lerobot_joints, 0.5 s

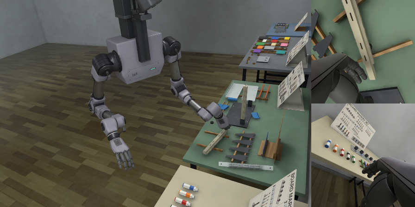R joints -32 9 132 0 -48 0, 351 -305 225, 26 -11 -96, 96 12 25, 96, tips 15 -12 123, 26 105 124, 5 106 125, -16 106 122, -40 102 103. L joints -13 11 93 -23 -83 -39, 260 477 104, -45 79 -42, -55 12 83, 42, tips 15 -18 124, 23 -75 126, 5 -75 125, -13 -76 122, -34 -76 109. Torso joints 572. Base. Camera 1295 -573 1095, -78 40 -49, 50 86 -10
{"right_j1.pos": -31.7, "right_j2.pos": 9.4, "right_j3.pos": 131.7, "right_j4.pos": 0.2, "right_j5.pos": -48.2, "right_j6.pos": 0.1, "right_grip.pos": 100, "right_thumb_x.pos": 15.0, "right_thumb_y.pos": -12.1, "right_thumb_z.pos": 123.1, "right_index_x.pos": 25.9, "right_index_y.pos": 105.5, "right_index_z.pos": 124.4, "right_middle_x.pos": 5.0, "right_middle_y.pos": 106.4, "right_middle_z.pos": 125.3, "right_ring_x.pos": -16.1, "right_ring_y.pos": 106.2, "right_ring_z.pos": 121.7, "right_little_x.pos": -39.7, "right_little_y.pos": 102.0, "right_little_z.pos": 103.2, "left_j1.pos": -12.7, "left_j2.pos": 11.3, "left_j3.pos": 92.6, "left_j4.pos": -22.8, "left_j5.pos": -83.5, "left_j6.pos": -38.6, "left_grip.pos": 44, "left_thumb_x.pos": 14.6, "left_thumb_y.pos": -18.1, "left_thumb_z.pos": 124.1, "left_index_x.pos": 23.0, "left_index_y.pos": -75.0, "left_index_z.pos": 125.5, "left_middle_x.pos": 5.0, "left_middle_y.pos": -75.3, "left_middle_z.pos": 125.0, "left_ring_x.pos": -13.3, "left_ring_y.pos": -75.7, "left_ring_z.pos": 121.6, "left_little_x.pos": -34.1, "left_little_y.pos": -75.8, "left_little_z.pos": 109.3, "t1.pos": 572.4, "forward.pos": 0.0, "left.pos": 0.0, "turn_left.pos": 0.0}

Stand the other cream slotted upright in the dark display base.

{"right_j1.pos": -31.6, "right_j2.pos": 9.4, "right_j3.pos": 131.7, "right_j4.pos": 0.2, "right_j5.pos": -48.2, "right_j6.pos": 0.1, "right_grip.pos": 100, "right_thumb_x.pos": 15.0, "right_thumb_y.pos": -12.0, "right_thumb_z.pos": 123.1, "right_index_x.pos": 25.9, "right_index_y.pos": 105.4, "right_index_z.pos": 124.4, "right_middle_x.pos": 5.0, "right_middle_y.pos": 106.3, "right_middle_z.pos": 125.3, "right_ring_x.pos": -16.1, "right_ring_y.pos": 106.2, "right_ring_z.pos": 121.8, "right_little_x.pos": -39.7, "right_little_y.pos": 102.0, "right_little_z.pos": 103.2, "left_j1.pos": -16.2, "left_j2.pos": 13.0, "left_j3.pos": 99.1, "left_j4.pos": -14.6, "left_j5.pos": -77.9, "left_j6.pos": -21.6, "left_grip.pos": 44, "left_thumb_x.pos": 14.6, "left_thumb_y.pos": -18.2, "left_thumb_z.pos": 124.0, "left_index_x.pos": 23.1, "left_index_y.pos": -74.9, "left_index_z.pos": 125.5, "left_middle_x.pos": 5.0, "left_middle_y.pos": -75.4, "left_middle_z.pos": 125.0, "left_ring_x.pos": -13.5, "left_ring_y.pos": -76.0, "left_ring_z.pos": 121.6, "left_little_x.pos": -34.6, "left_little_y.pos": -75.7, "left_little_z.pos": 109.3, "t1.pos": 572.4, "forward.pos": -0.2, "left.pos": -0.1, "turn_left.pos": 0.0}
